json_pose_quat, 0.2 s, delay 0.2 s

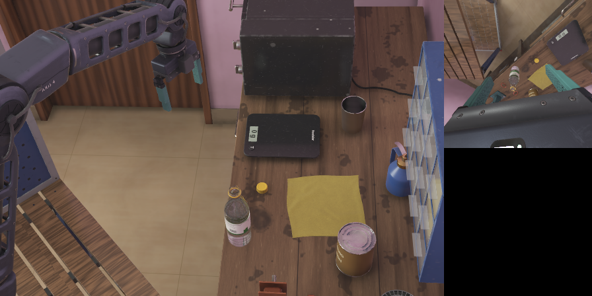R -8 573 368, 14 -3 -99, -24 97 -6, 110. Camera 1025 -17 1513, -55 36 -76, 63 77 -8
{"arm": {"position": [-0.008, 0.573, 0.368], "rotation": [0.066, -0.122, 0.990, -0.023], "gripper": 0.110}}

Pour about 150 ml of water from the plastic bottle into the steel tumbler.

{"arm": {"position": [0.039, 0.555, 0.307], "rotation": [0.183, -0.366, 0.907, -0.104]}}
